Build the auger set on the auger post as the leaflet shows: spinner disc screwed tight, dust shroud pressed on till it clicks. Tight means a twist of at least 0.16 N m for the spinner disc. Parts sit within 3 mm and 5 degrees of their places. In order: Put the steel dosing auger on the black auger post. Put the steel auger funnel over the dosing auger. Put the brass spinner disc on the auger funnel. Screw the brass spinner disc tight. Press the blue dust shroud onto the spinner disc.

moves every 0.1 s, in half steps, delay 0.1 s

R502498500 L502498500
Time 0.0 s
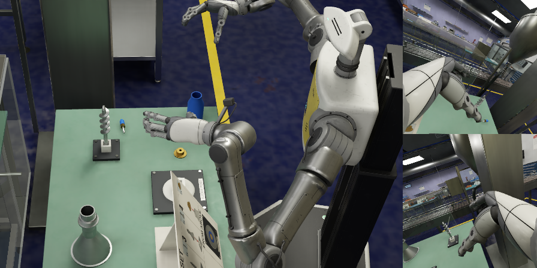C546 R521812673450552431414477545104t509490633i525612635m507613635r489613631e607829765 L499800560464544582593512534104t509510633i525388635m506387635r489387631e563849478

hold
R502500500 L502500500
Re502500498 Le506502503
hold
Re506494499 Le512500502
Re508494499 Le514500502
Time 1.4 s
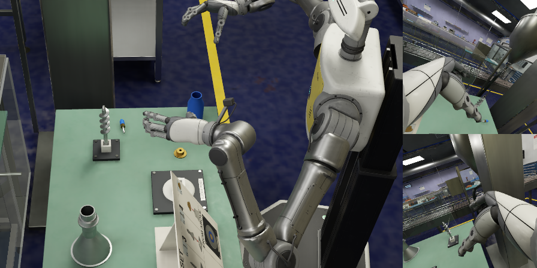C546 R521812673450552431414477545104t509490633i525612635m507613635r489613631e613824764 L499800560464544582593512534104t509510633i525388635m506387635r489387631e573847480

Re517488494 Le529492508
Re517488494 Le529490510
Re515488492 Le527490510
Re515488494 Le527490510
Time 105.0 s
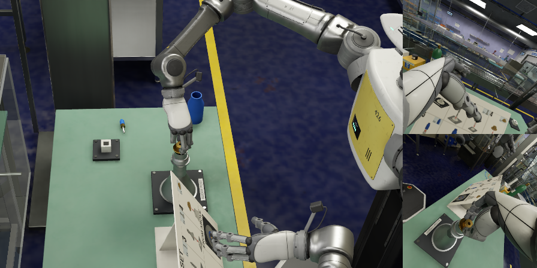C546 R509841573500600500536500407025t515530634i526567635m509574636r489547561e549765657 L541800468443544569580512558104t509510633i525388635m506387635r489387631e648841420

R504498499502394500500t500499500i499503500m498499500r500499506
R504498501502394500500t500501500i500499501r500499505
R504498501502394500500r500498504
R504500501504394501500r500499503
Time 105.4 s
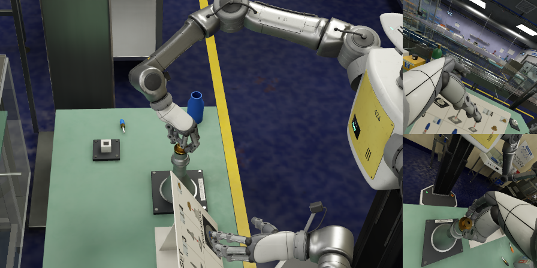C546 R509841573499600499592500460034t514525634i526576635m507575635r489545569e541769638 L541800468443544569580512558104t509510633i525388635m506387635r489387631e648840420

R504500501504392499500
R504498501504392499500
R504498501504394501500e496468431
R504496503502394500500
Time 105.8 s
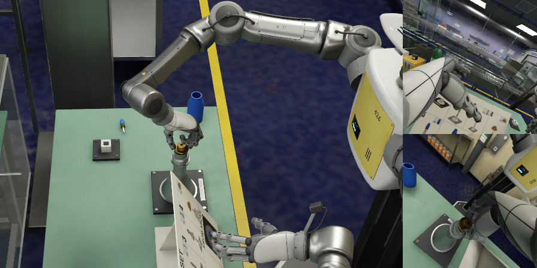C546 R509841572500600499589501546033t515526634i526575636m507575635r489544571e537764619 L541800468443544569580512558104t509510633i525388635m506387635r489387631e648840420

R503496505502394500500
R504498503504394501500
R504498503504394501500
R504498503502394500500
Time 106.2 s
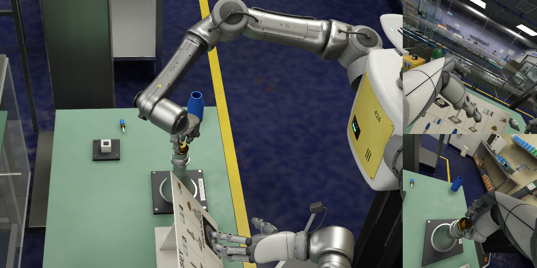C546 R509841572500600499529501596033t515526634i526575636m507575635r489544571e539755615 L541800468443544569580512558104t509510633i525388635m506387635r489387631e648841420

R502498502500394500500
R501498504502394500500e514452526
R503496505502394500500
R504496503500396500500
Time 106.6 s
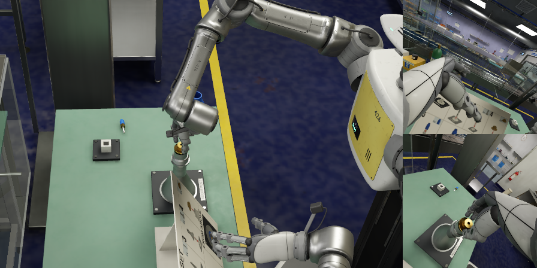C546 R509841572500600500461500592033t515526634i526575636m507575635r489544571e541747619 L541800468443544569580512558104t509510633i525388635m506387635r489387631e648841420

R504498503500396500500
R503498505500396500500
R501498504500404502500e526482576
R501498504498442502500
